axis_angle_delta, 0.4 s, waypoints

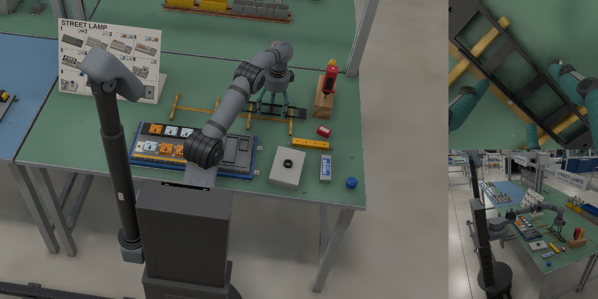R 677 -201 28, 0 0 -100, 100 -1 0, 94. Base. Camera -783 -157 1453, 65 6 -76, 14 -99 3

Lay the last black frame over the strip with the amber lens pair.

position: 0.0 0.0 0.0; rotation: 0.08 0.99 -0.08 0.8; gripper: 7.5
base: 0.0 0.0 0.0
